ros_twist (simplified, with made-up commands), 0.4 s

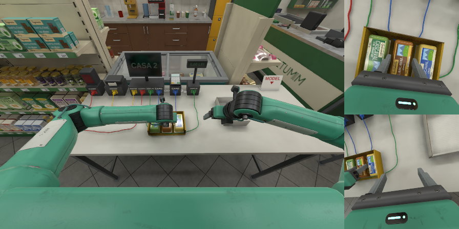R 482 -213 150, 43 13 -89, 2 -99 -14, 90. L 541 31 47, 47 1 -88, 2 -100 0, 60. Base. Head 0 50. Camera 132 -1 597, 64 0 -77, 0 -100 0

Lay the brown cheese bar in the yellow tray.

right_twist: {linear: {x: 0.000, y: -0.001, z: -0.001}, angular: {x: 0.00, y: 0.00, z: 0.00}}
right_gripper: {position: 0.090}
left_twist: {linear: {x: -0.009, y: 0.034, z: 0.150}, angular: {x: -0.01, y: 0.01, z: 0.00}}
left_gripper: {position: 0.060}
cmd_vel: {linear: {x: 0.000, y: 0.000}, angular: {z: 0.000}}
head: {pan: 0.00, tilt: 0.00}
